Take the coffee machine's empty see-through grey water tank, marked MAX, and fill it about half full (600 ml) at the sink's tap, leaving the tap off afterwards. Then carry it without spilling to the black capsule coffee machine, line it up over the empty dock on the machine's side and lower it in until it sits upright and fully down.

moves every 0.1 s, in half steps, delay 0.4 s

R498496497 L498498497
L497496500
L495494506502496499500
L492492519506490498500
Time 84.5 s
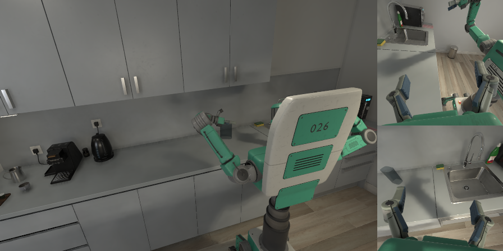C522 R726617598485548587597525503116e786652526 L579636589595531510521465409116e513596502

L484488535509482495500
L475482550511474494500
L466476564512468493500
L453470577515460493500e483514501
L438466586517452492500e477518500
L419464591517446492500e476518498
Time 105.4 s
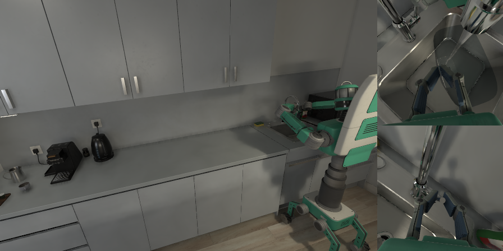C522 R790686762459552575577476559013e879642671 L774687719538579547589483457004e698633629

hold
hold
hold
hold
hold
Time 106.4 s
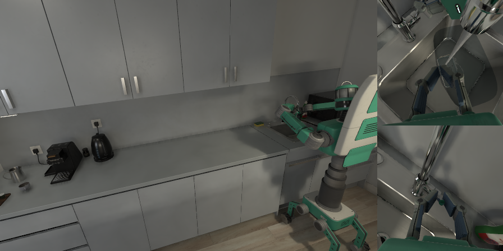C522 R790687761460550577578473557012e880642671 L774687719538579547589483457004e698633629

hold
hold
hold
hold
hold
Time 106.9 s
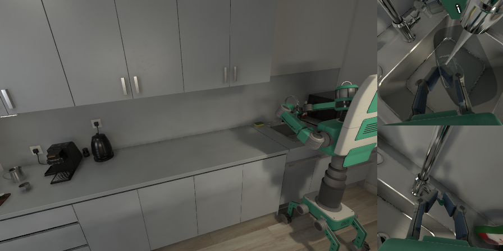C522 R790687761460550577578473557012e880642671 L774687719538580547589483457004e698633629

hold
hold
hold
hold
hold
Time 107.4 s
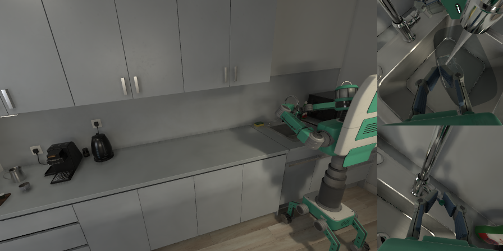C522 R790687761460550577578473557012e880642671 L774687719538580547589483457004e698633629

hold
hold
hold
hold
hold
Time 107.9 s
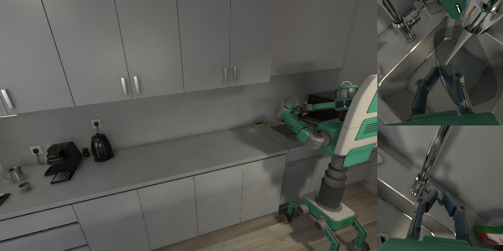C522 R790687761460550577578473557012e880642671 L774687719538580547589483457004e698633629

hold
hold
hold
hold
hold
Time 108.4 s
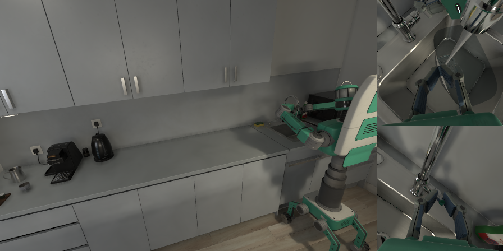C522 R790687761460550577578473557012e880642671 L774687719538580547589483457004e698633629

hold
hold
hold
hold
hold
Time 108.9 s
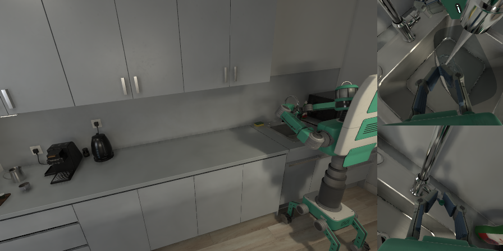C522 R790687761460550577578473557012e880642671 L774687719538580547589483457004e698633629

hold
hold
hold
hold
hold
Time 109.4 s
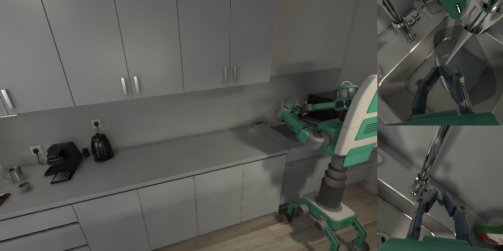C522 R790687761460550577578473557012e880642671 L774687719538580547589483457004e698633629

hold
hold
hold
hold
hold
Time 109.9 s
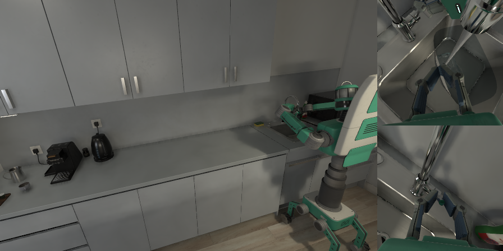C522 R790687761460550577578473557012e880642671 L774687719538580547589483457004e698633629

hold
hold
hold
hold
hold
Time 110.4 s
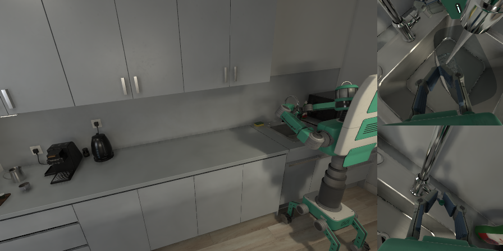C522 R790687761460550577578473557012e880642671 L774687719538580547589483457004e698633629

hold
hold
hold
hold
hold
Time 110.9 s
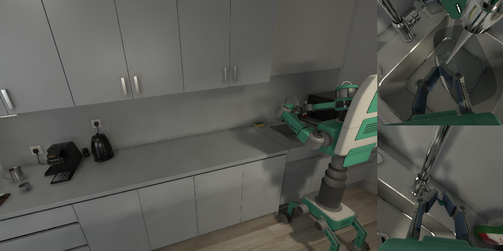C522 R790687761460550577578473557012e880642671 L774687719538580547589483457004e698633629

hold
hold
hold
hold
hold
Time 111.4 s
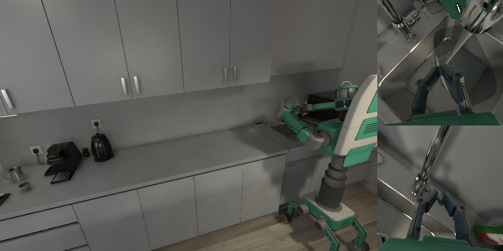C522 R790687761460550577578473557012e880642671 L774687719538580547589483457004e698633629

hold
hold
hold
hold
hold
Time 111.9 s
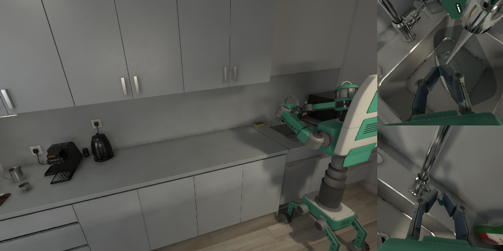C522 R790687761460550577578473557012e880642671 L774687719538580547589483457004e698633629

hold
hold
hold
hold
hold
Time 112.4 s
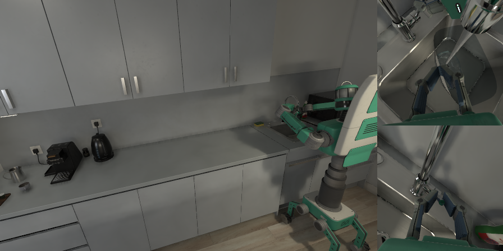C522 R790687761460550577578473557012e880642671 L774687719538580547589483457004e698633629

hold
hold
hold
hold
hold
